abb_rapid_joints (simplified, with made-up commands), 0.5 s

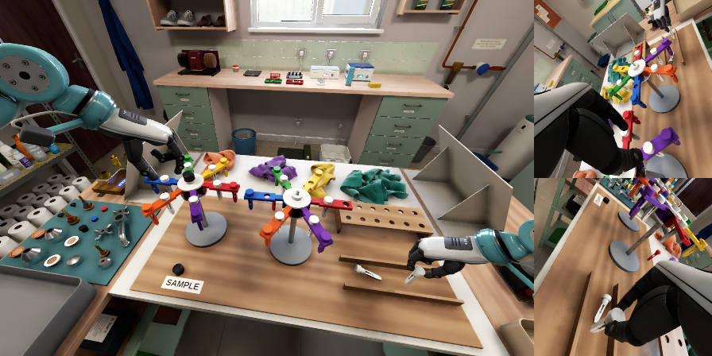R joints 80 80 -96 107 113 -45 -56, 396 -326 152, 0 0 -100, 38 93 0, 8, tips 15 30 125, 15 62 126, 7 44 67. L joints 82 71 -55 115 104 -76 -13, 422 267 370, 1 0 -100, -54 84 0, 18, tips 15 -24 124, 15 -70 125, 6 -43 74. Torso joints 366. Base. Head 8 41. Camera 133 12 631, 75 10 -65, 14 -99 0
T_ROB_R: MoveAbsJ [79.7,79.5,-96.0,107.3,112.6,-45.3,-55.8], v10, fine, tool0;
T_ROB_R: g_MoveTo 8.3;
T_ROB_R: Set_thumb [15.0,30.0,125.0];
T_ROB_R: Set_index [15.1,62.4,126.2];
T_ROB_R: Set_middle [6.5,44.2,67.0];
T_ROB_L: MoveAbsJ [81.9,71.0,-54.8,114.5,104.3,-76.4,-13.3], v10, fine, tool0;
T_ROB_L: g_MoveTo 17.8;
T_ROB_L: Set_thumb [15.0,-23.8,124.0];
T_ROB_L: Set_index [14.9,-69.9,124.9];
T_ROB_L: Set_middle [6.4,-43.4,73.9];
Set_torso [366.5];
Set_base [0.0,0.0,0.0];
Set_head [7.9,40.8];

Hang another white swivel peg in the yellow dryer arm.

T_ROB_R: MoveAbsJ [89.0,63.5,-93.5,97.3,104.8,-48.7,-31.4], v300, fine, tool0;
T_ROB_R: g_MoveTo 0.0;
T_ROB_R: Set_thumb [15.1,38.7,123.0];
T_ROB_R: Set_index [16.1,53.9,124.0];
T_ROB_R: Set_middle [6.4,44.0,66.8];
T_ROB_L: MoveAbsJ [82.0,71.0,-54.7,114.5,104.3,-76.5,-13.3], v10, fine, tool0;
T_ROB_L: Set_thumb [15.1,-23.6,124.0];
T_ROB_L: Set_index [14.7,-69.7,124.9];
T_ROB_L: Set_middle [6.3,-43.7,73.7];
Set_torso [365.5];
Set_base [-0.1,-0.1,0.0];
